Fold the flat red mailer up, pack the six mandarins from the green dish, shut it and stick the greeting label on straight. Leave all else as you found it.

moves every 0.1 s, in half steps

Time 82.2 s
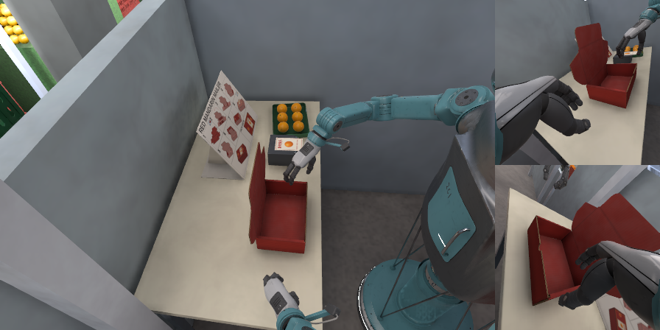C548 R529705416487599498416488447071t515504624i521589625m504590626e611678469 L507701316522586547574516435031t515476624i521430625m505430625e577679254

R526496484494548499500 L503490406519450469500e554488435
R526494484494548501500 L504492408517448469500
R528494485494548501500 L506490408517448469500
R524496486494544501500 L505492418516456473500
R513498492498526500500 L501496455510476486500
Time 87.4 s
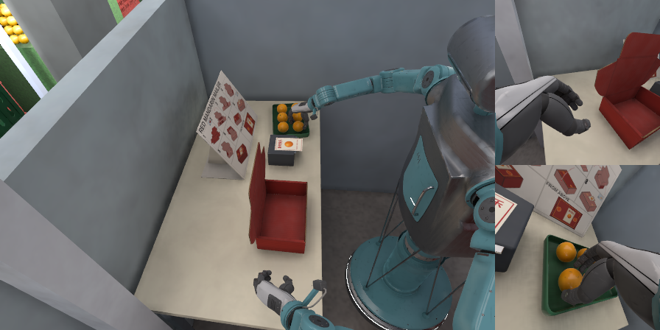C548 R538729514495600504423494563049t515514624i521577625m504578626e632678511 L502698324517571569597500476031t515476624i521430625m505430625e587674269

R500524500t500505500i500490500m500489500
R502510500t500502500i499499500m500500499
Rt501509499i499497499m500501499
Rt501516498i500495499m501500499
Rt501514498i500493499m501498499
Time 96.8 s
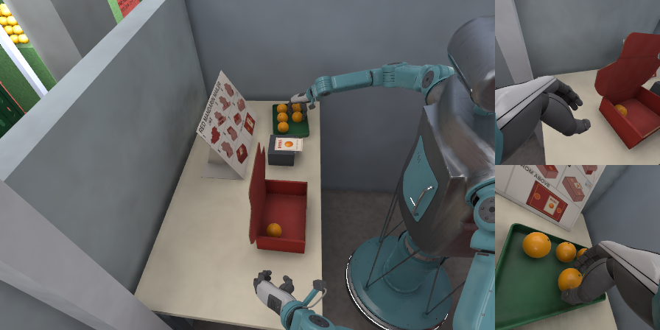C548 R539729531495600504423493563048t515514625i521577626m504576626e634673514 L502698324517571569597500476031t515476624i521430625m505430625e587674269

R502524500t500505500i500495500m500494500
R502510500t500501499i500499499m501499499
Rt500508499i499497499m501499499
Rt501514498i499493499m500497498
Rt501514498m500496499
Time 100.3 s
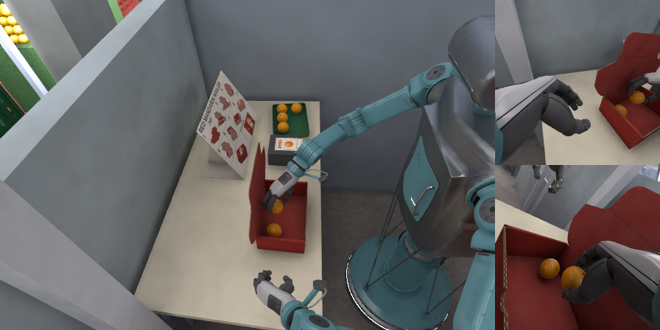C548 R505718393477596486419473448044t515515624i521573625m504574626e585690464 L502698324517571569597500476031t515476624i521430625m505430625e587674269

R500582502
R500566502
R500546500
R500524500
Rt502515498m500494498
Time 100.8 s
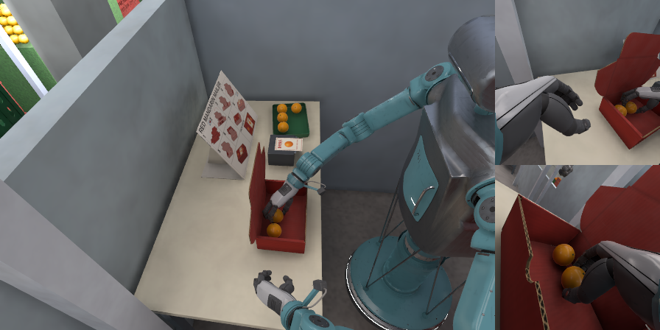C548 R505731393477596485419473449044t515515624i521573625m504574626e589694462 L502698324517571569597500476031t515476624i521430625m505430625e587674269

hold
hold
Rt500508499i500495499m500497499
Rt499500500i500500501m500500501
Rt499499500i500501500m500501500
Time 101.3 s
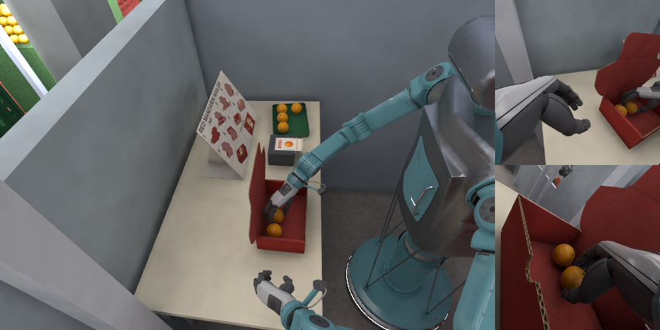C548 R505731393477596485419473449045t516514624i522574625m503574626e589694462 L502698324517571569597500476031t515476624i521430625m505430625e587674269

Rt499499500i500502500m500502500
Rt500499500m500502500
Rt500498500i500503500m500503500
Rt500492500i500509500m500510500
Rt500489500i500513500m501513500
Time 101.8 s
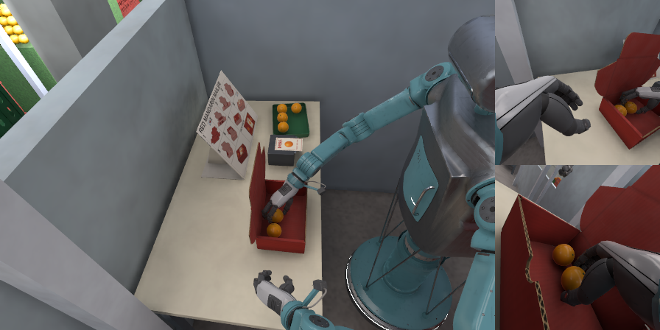C548 R505731393477596485419473449059t515508624i522582626m503582626e589694462 L502698324517571569597500476031t515476624i521430625m505430625e587674269

Rt500493500m501511499
Rt500498500
hold
hold
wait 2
R500486500
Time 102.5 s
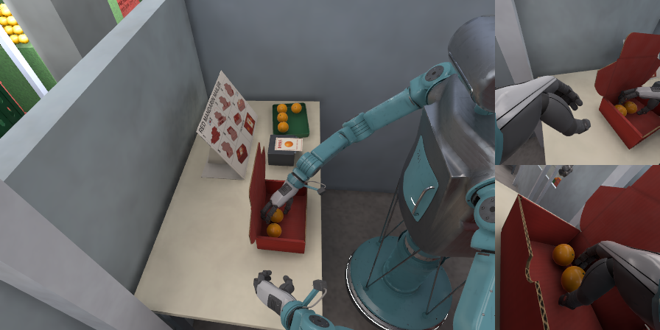C548 R505731393477596485419473449071t515503624i522589626m504590625e589694462 L502698324517571569597500476031t515476624i521430625m505430625e587674269

R500458500
R500428502e480476515
R500406500
R502404512
R505416534
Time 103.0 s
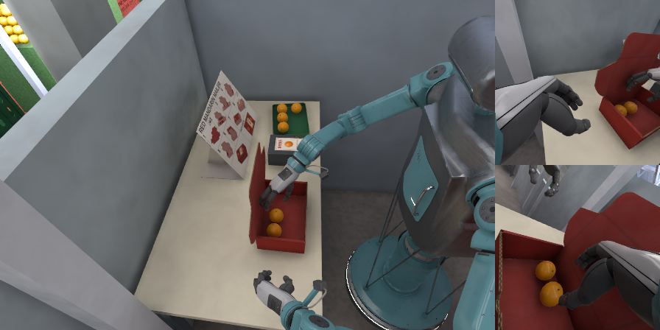C548 R506709395477596485419472449071t515504624i522589626m504590625e584688466 L502698324517570569597500476031t515476624i521430625m505430625e587674269

R516444566502506498500m500499500
R529474599503520493500
R540492615502532490500
R543498621502536490500
R543500623504536489500e550494573
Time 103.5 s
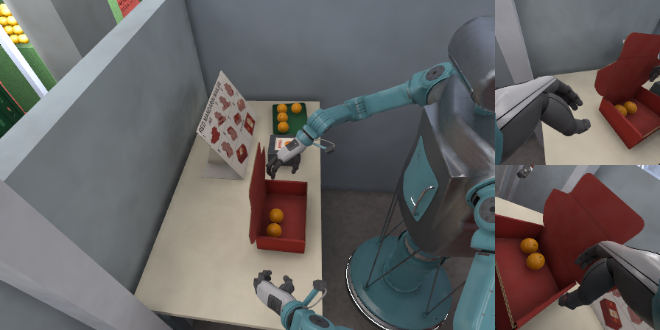C548 R515703423480598492407479469071t515504624i522589626m504590625e592687482 L502698324517570569597500476031t515476624i521430625m505430625e587674269

R544502625504536487500
R536502626502538490500
R526504628503540491500
R516506629503540491500
R506506631501542494500
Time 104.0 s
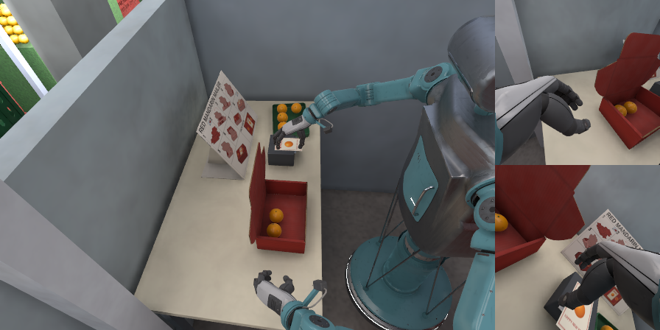C548 R522704458487599500401487503071t515504624i522589626m504589625e606684499 L502698324517570569597500477031t515476624i521430625m505430625e587674269

R500508632499544494500
R498508632499544496500
R498508632499544496500e527476528
R500508632499546496500
R499516622500542498500
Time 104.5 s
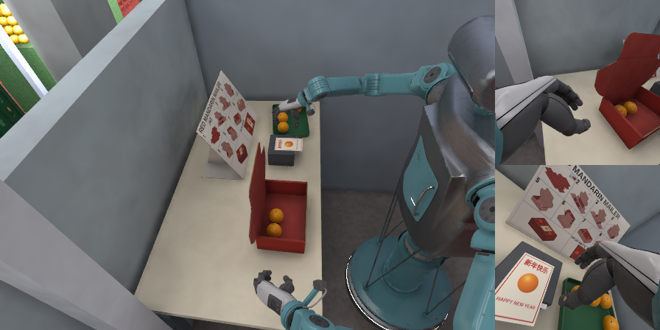C548 R522706494492600503411491544071t515504624i522589626m504589625e615678507 L502698324517571569597500477031t515476624i521430625m505430625e587674269

R495538600502532498500
R491552586502528498500
R490556580500526498500
R493544560500520498500
R496522527502510500500
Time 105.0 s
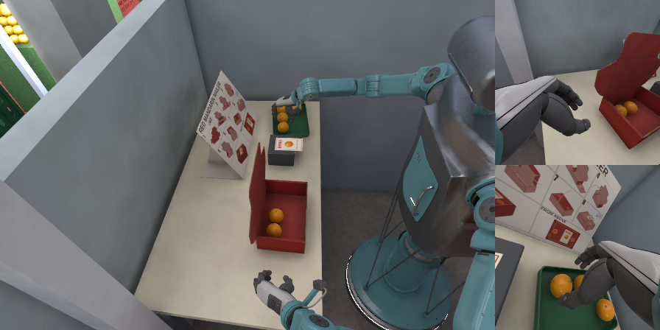C548 R521718514495600504423494563071t515504624i522589626m504589625e615680506 L502698324517571569597500477031t515476624i521430625m505430625e587674269

R499506504
hold
hold
hold
R498530500t500502500i499498500m500497500
R498558500t500508500i499492500m500492500
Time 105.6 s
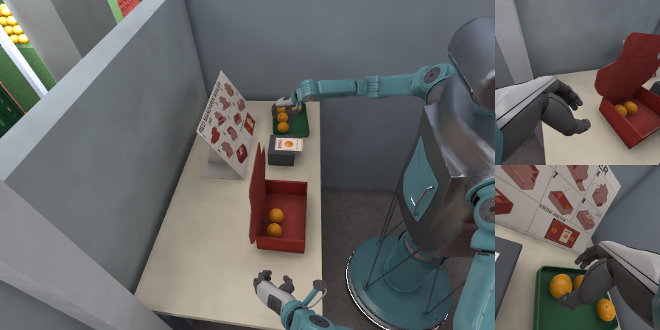C548 R521721514494600505423493563070t515504624i521589626m504589625e615681505 L502698324517571569597500476031t515476624i521430625m505430625e587674269

R500562498t500512500i500489500m500488500
R500546498t500511500i500489500m500488500
R500524500500500500500t500510500i500488500m500488500
Rt500505500i500493500m499500500
Rt500504499i500499499m500500499
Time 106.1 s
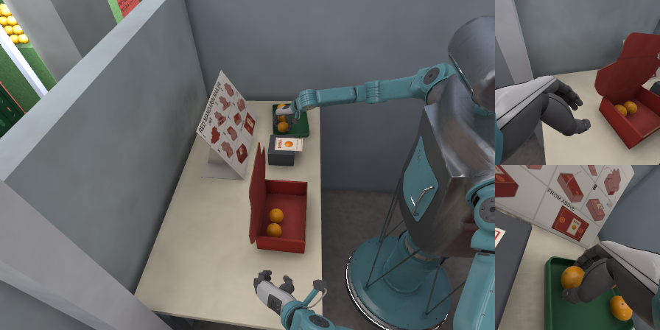C548 R520731514495600505423493563047t515514625i521576626m504576626e615684503 L502698324517571569597500476031t515476624i521430625m505430625e587674269

Rt501510499i500497499m500499499
Rt501514498i500493499m500496499
hold
Rt501514498i499489498m500493499
R500496500t501514498
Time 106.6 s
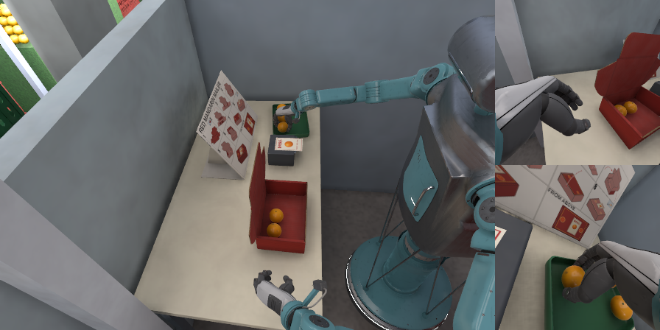C548 R521731514495600505423493563045t515516624i522576626m504577625e615684503 L502698324517571569597500476031t515476624i521430625m505430625e587674269

R500468500
R500436498e497474517
R501418480500494500500
R502416459500486502500
R502422435500478502500
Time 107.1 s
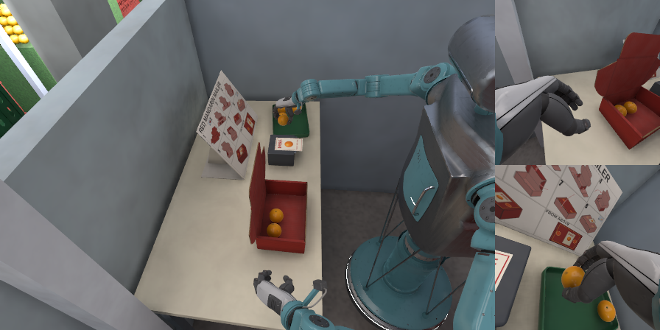C548 R521715510494600505420492560044t515516624i521575625m504575625e615679507 L502698324517571569597500476031t515476624i521430625m505430625e587674269

R503436413500470502500
R503460390500464502500
R503482376500460502500
R504492370500456502500
R504494370500456502500t500515498i500491499e479512481
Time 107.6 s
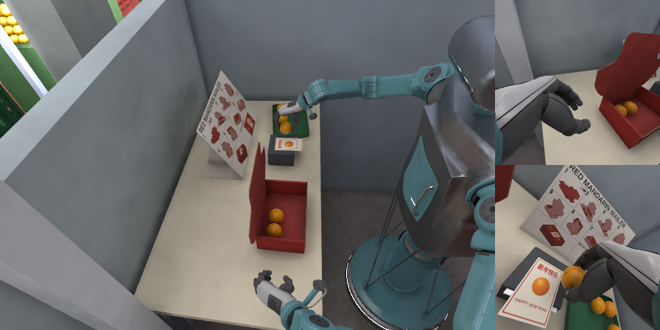C548 R521705480490599503405490529044t515516624i521575625m504575625e612680504 L502698324517571569597500476031t515476624i521430625m505430625e587674269

R504494372501456504500e472512478
R502494372501456504500e467516471
R499494373499456504500e462518463
R493494374499458506500e457516458
R477500376497458509500e454514452
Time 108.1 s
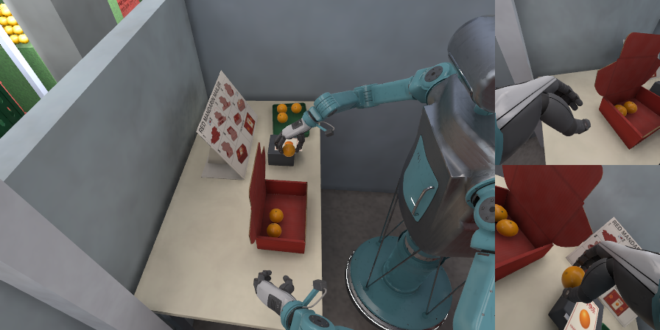C548 R521704445485599499402485489044t515516624i521575625m504575625e603685496 L502698324517571569597500476031t515476624i521430625m505430625e587674269

R457504381494456513500
R450506384494456515500
R450508388494460515500
R461518405496472511500
R477536427497486507500
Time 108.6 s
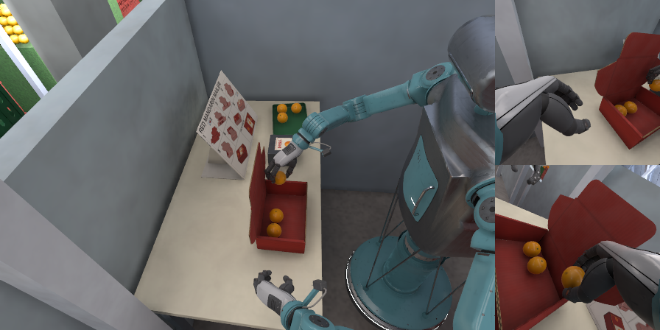C548 R509706414477597488414474456044t515516624i521575625m504575625e590687480 L502698324517571569597500476031t515476624i521430625m505430625e587674269

R487556457
R495574483
R499582496
R500580500
R500562502
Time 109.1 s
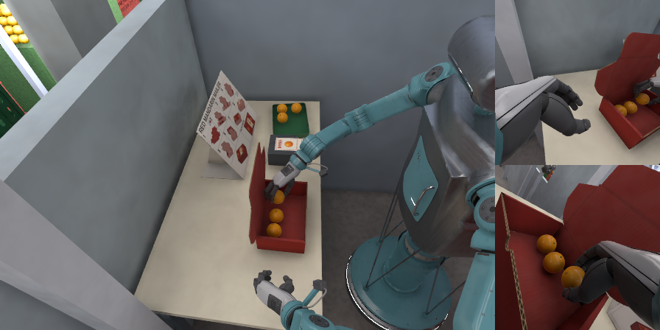C548 R508725408476596487415473454044t515516624i521575625m504575625e593694474 L502698324517571569597500476031t515476624i521430625m505430625e587674269

R500544502
R500524500
hold
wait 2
Rt500508499i500495499m500497499
Rt499500500i500499500m500499500
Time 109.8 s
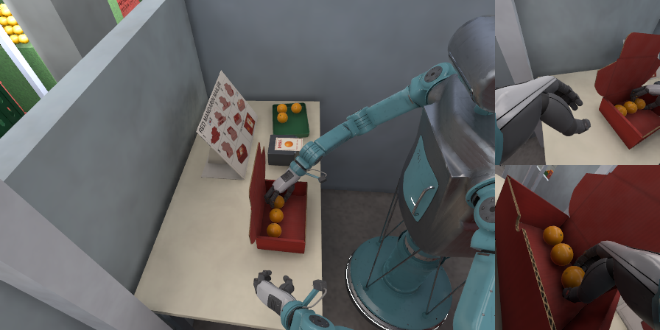C548 R508731408476596487415472454044t515516624i521575625m504575625e595696473 L502698324517571569597500476031t515476624i521430625m505430625e587674269

Rt500499500i500501500m500501500
Rt500499500i500502500m500502500
Rt500499500i500503500m500503500
Rt500498500i500503500m500503500
Rt501492500i500508500m500508500
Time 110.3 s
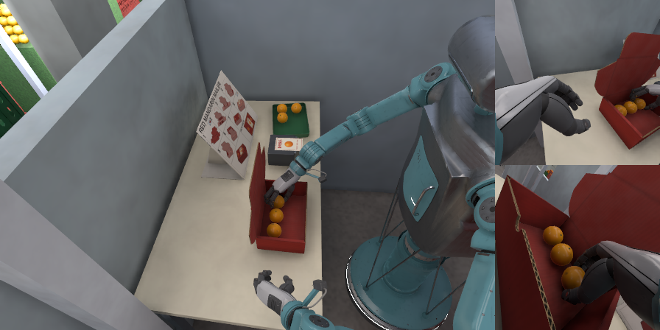C548 R508731408476596487415472454051t514513625i521578625m504578625e595696473 L502698324517571569597500476031t515476624i521430625m505430625e587674269

Rt501490500i500512500m500511500
Rt500493500
Ri500505500
Rt500499500
hold
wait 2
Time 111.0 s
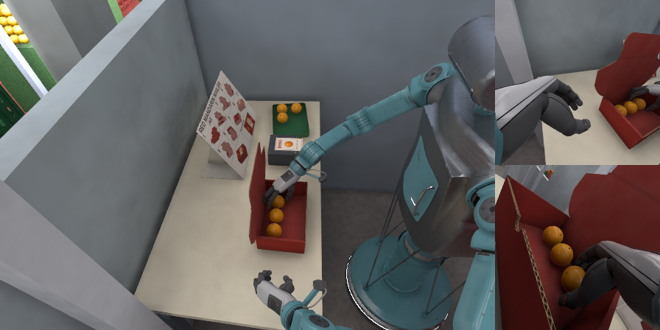C548 R508731408476596487415472454071t515504625i521590626m504589625e595696473 L502698324517571569597500476031t515476624i521430625m505430625e587674269

R500484500
R500456500
R500424500
R500402500e470464517
R502400516
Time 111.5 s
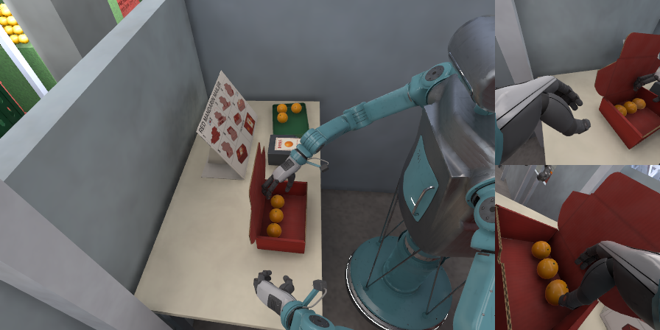C548 R508716408475596487416472454071t515504625i521590626m504589625e591691475 L502698324517571569597500476031t515476624i521430625m505430625e587674269

R509420543500502498500
R523448573501512494500
R540476601504530489500
R551494618506542485500
R553498623505546483500
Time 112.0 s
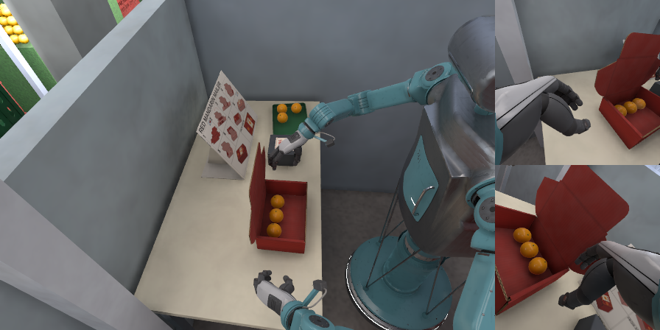C548 R517703433481598495405481475071t515504625i521590626m504589625e597686489 L502698324517570569597500476031t515476624i521430625m505430625e587674269

R548500628504542485500
R539504632502538490500
R531506635501534494500
R527506635499532496500e568466560
R525506634499530496500e567458556
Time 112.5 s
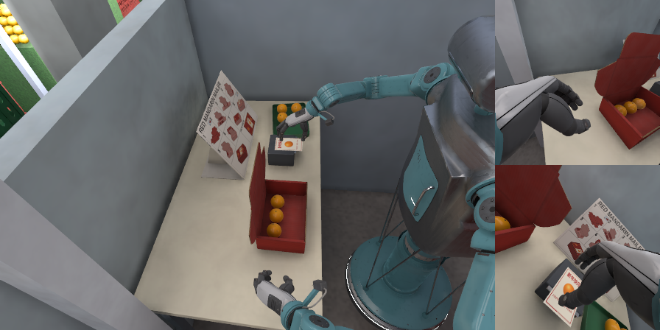C548 R527704469487599500401487508071t515504625i521590626m504589625e614680505 L502698324517570569597500477031t515476624i521430625m505430625e587674269

R525504634499530496500
R525504636500530498500
R525506636502530498500
R525506634501530496500
R525504634499532496500
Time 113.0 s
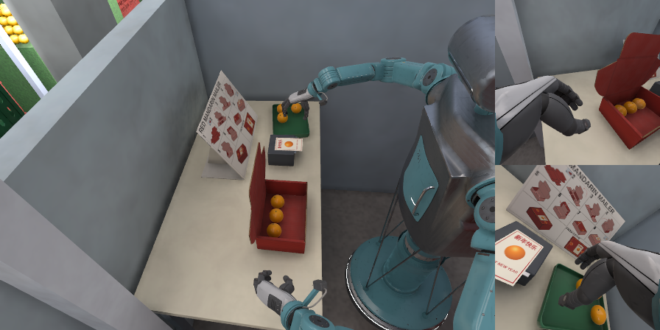C548 R534706506491600503407491535071t515504625i521590626m504589625e630669516 L502698324517570569597500477031t515476624i521430625m505430625e587674269

R524510628500530498500
R520518618500526498500
R517528609500524498500
R513538599502522498500
R510542594502522498500
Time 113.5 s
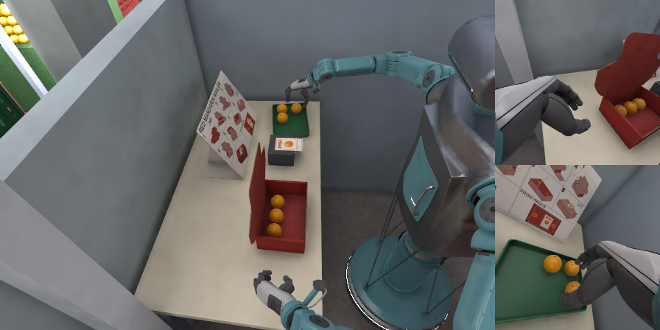C548 R539712534493600503416493554071t515504625i521590626m504589625e636664518 L502698324517570569597500477031t515476624i521430625m505430625e587674269

R510544592502522498500
R507534572500516500500
R503516534
R501504506502502500500
hold
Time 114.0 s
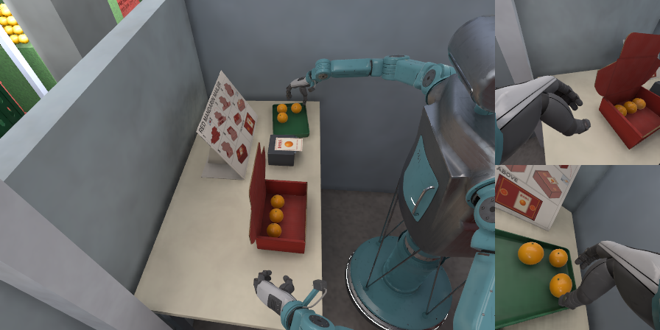C548 R540718549495600504423493564071t515504625i521590626m504589625e633667517 L502698324517571569597500476031t515476624i521430625m505430625e587674269

hold
R498532500t500505500i500495500m501494500
R498560500t500510500i500490500m501489500
R498562498t500511500i500489500m500488500
R498544500t500510500i500489500m500488500
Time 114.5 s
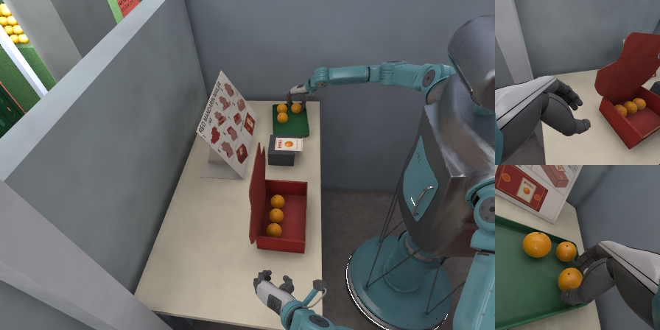C548 R540728548495600504423493564054t515512625i521581626m504580625e632672515 L502698324517571569597500476031t515476624i521430625m505430625e587674269

R500524500t500510500i500488500m500489500
Rt500499500i500499500m500499500
Rt500505499i499499499m500500499
Rt501512498i499496498m500499498
Rt501515498i500493499m500496499
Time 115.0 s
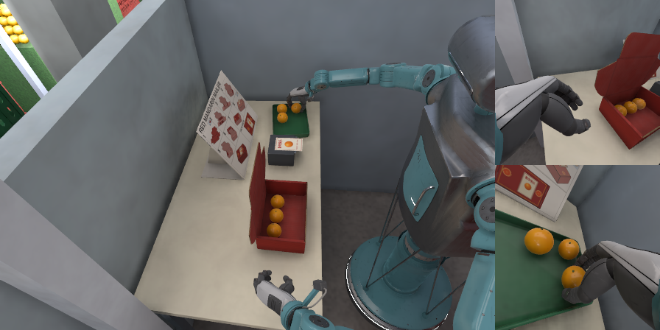C548 R540731549495600505423493564046t515515624i521576625m504576625e632673514 L502698324517571569597500476031t515476624i521430625m505430625e587674269

Rt501513498
Rt500514498i500490499m500493499
R500494500i499489498m500492498
R500466500t500514498e506478511
R499436496m501493499e509462517
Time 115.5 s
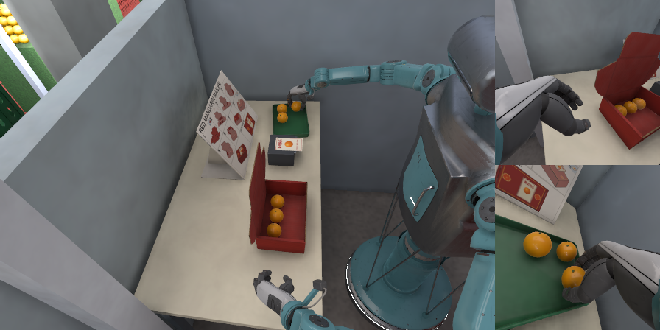C548 R540726549495600505423493564044t515516624i521575625m504575625e632671515 L502698324517571569597500476031t515476624i521430625m505430625e587674269

R496422474500494500500
R494420446500488502500
R492426422500482502500
R489436405500478500500
R489460386500474500500
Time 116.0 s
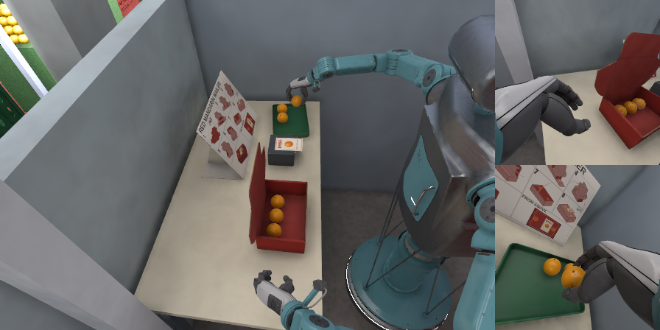C548 R538707529493600505415491551044t515516624i521574625m504575625e635662518 L502698324517571569597500476031t515476624i521430625m505430625e587674269

R486482373498472502500
R485494367498470502500
R483496367500470502500
R483496367500470502500
R485496367500470502500
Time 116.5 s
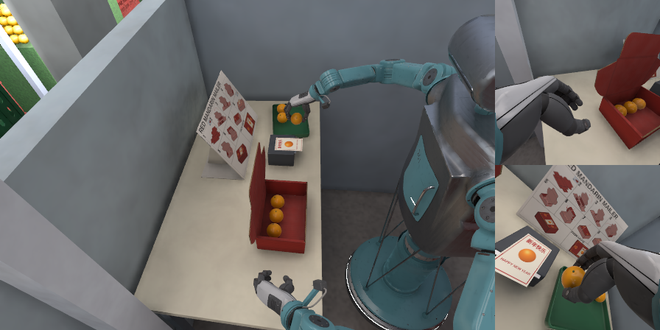C548 R534705497490599503405490529044t515516624i521574625m504575625e630670515 L502698324517571569597500476031t515476624i521430625m505430625e587674269

R485494367498470502500
R483494367498472502500
R484496369500472502500
R485496367500470502500e434534455
R485494367498470502500
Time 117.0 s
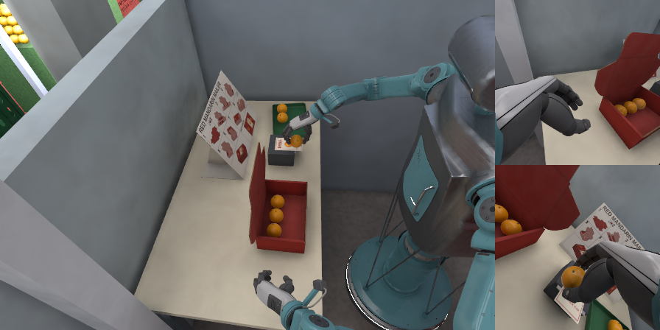C548 R529704457487599500401487499044t515516624i521574625m504575625e614681505 L502698324517571569597500476031t515476624i521430625m505430625e587674269

R484494369500470502500
R482498369502470498500
R478502368503472491500
R475502366502472490500
R476502368502472490500
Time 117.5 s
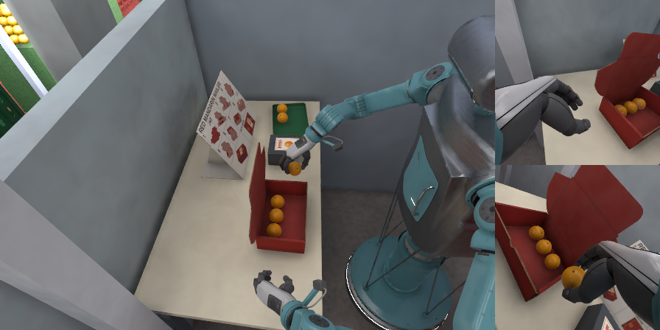C548 R524704421493600499404493472044t515516624i521574625m504575625e593686484 L502698324517571569597500476031t515476624i521430625m505430625e587674269

R478502368502472490500
R478502368502472490500
R476502368502472490500
R476504372502474490500
R479516390501482494500e466472412
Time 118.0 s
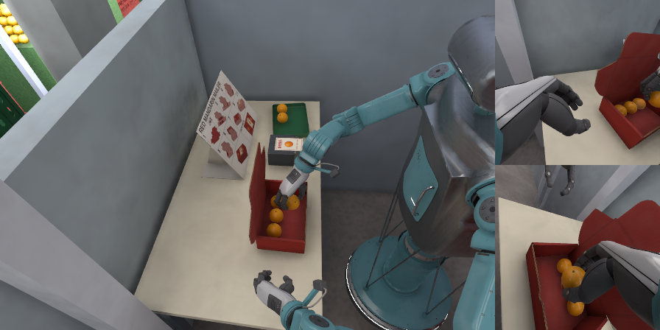C548 R518705385504600502414505449044t515516624i521574625m504575625e576681456 L502698324517571569597500476031t515476624i521430625m505430625e587674269

R485532413500490498500e478476437
R490554449500496500500e493490469
R496572476e501504492
R497582492498500500500i500492499m500493498e507512505
R498582500e513520504
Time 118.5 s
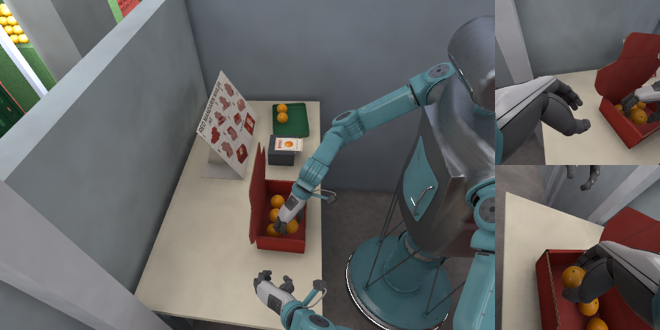C548 R516722375505600504416506446044t515516624i521575625m504575625e574679447 L502698324517571569597500476031t515476624i521430625m505430625e587674269

R500566502
R500546502
R500522500
R500508500
hold
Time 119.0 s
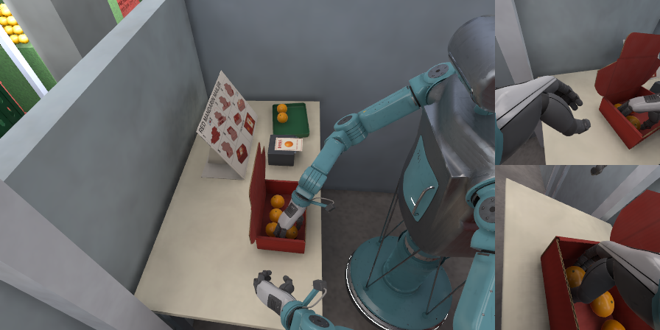C548 R516731375504600503416505446044t515516624i521574625m504575625e576682447 L502698324517571569597500476031t515476624i521430625m505430625e587674269

hold
Rt500511499i500494499m500495499
Rt500504500i500498500m500498500
Rt500499500i500501500m500501500
Rt500499500i500502500m500501500
Rt500499500i500502500m500502500
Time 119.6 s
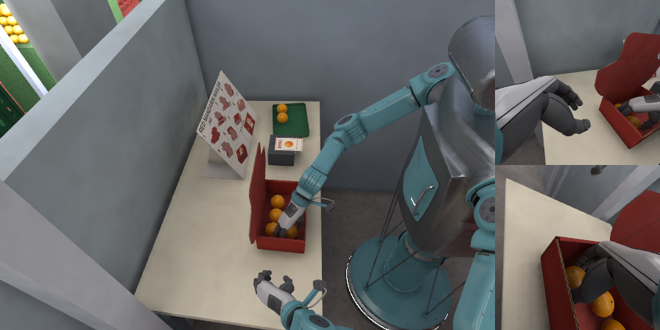C548 R516731375504600503416505446048t515513625i522577625m504576626e576682447 L502698324517571569597500476031t515476624i521430625m505430625e587674269

Rt500498500i500502500m500502500
Rt500495500i500506500m500507500
Rt500490500i500511500m500512500
Rt500492500i500511500
hold
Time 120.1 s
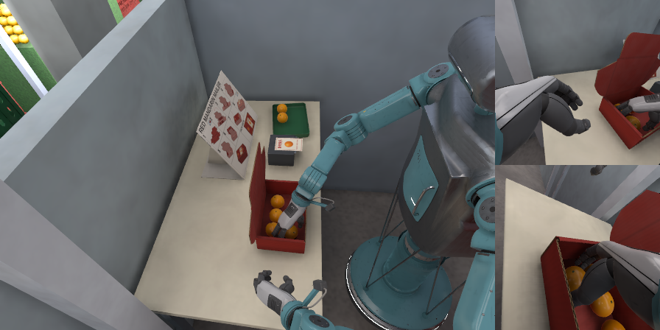C548 R516731375504600503416505446067t515505625i522587626m504587626e576682447 L502698324517571569597500476031t515476624i521430625m505430625e587674269

hold
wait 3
R500496500
R500472500
R500442502
R500414502
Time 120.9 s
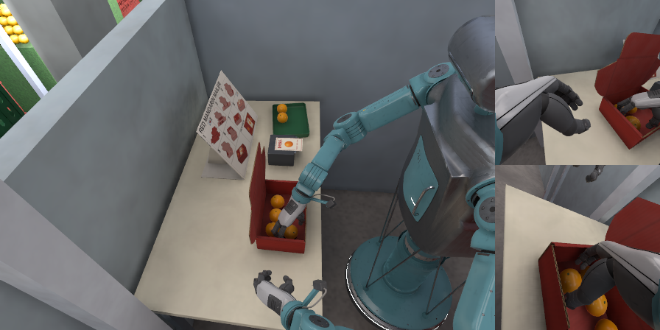C548 R516725375504600503416505446071t515504625i522590626m504589626e575680448 L502698324517571569597500476031t515476624i521430625m505430625e587674269

R501398504
R504408526
R508430553500502500500
R516462591499512504500e511500585
R521488620497524509500e533516610
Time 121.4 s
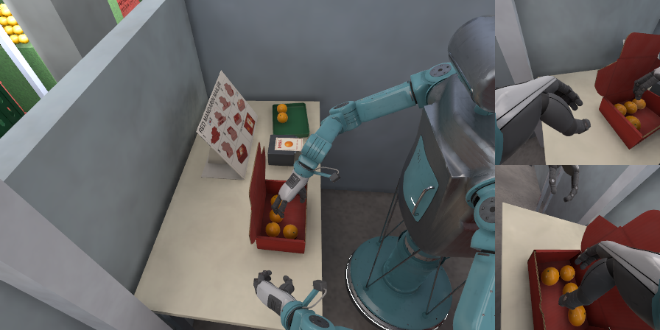C548 R518704387502600502414503450071t515504625i522590626m504589626e573675459 L502698324517570569597500476031t515476624i521430625m505430625e587674269

R525500634496528511500e550522616
R525500636496528511500
R525502636497528509500
R525502636497528509500
R525502636496528511500
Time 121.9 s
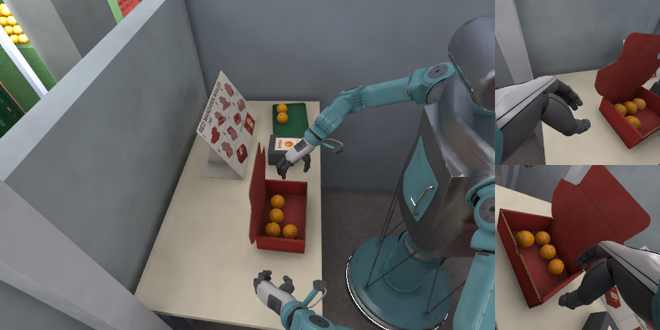C548 R524703423492600499404492474071t515504625i522590626m504589626e590679489 L502698324517570569597500477031t515476624i521430625m505430625e587674269

R523502634498528510500
R513504634499530504500e578476575
R502504633498534500500e566468563
R494504634500536498500
R491506635500536498500
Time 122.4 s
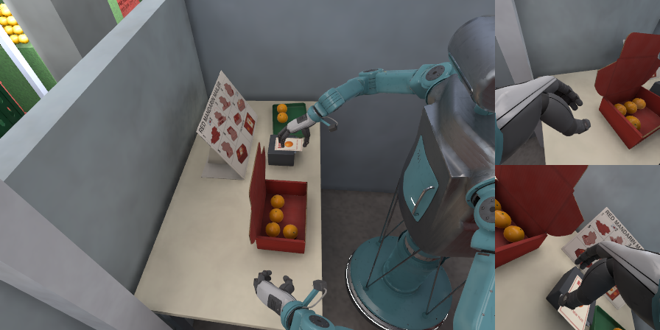C548 R527704460487599500401487504071t515504625i522590626m504589626e610673508 L502698324517570569597500477031t515476624i521430625m505430625e587674269

R488506633500534498500
R491506635499534496500
R491506635499536496500
R488508633502536498500
R490512629502534498500
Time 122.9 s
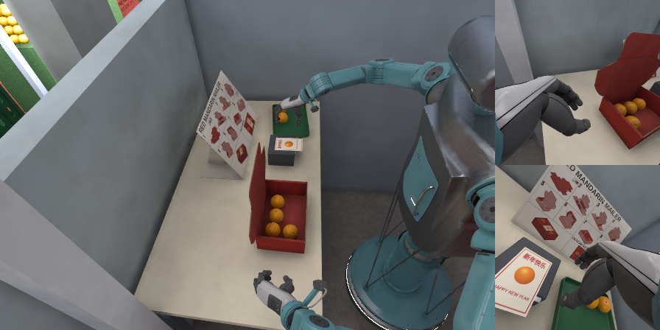C548 R524706497491600502407490536071t515504625i522590626m504589626e619667514 L502698324517570569597500477031t515476624i521430625m505430625e587674269

R490518621499532496500e503488506
R492530606500528498500
R492542594502526498500
R493550588502524498500
R492546582502522500500
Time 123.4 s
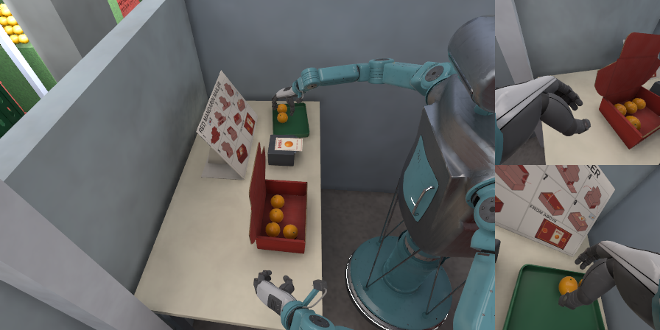C548 R522715526495600504419493559071t515504625i522590626m504589626e618668513 L502698324517571569597500477031t515476624i521430625m505430625e587674269

R495528549
R498510514500504500500
hold
hold
hold
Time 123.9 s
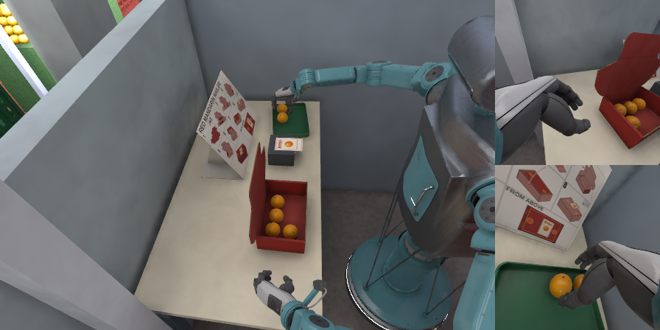C548 R522719532495600504423494564071t515504625i522590626m504589626e616669512 L502698324517571569597500476031t515476624i521430625m505430625e587674269

hold
R498530498t500505500i499495500m500495500
R498560498t500511500i499489500m500489500
R498562500t500511500i500488500m500488500
R500546500t500510500i500489500m500487500
